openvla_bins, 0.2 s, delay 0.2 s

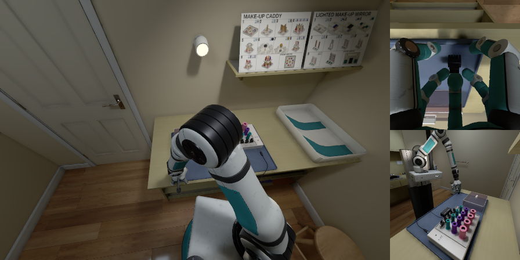R -101 283 836, -3 43 90, -68 -67 30, 45, tips 0 -49 147, 47 -15 146, 12 17 147, 12 -17 99, -17 -6 146. Base. Camera 868, 0 -65 -76

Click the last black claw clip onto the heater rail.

128 128 128 128 128 128 72 128 128 128 128 128 128 128 128 128 128 128 128 128 128 128 128 128 128
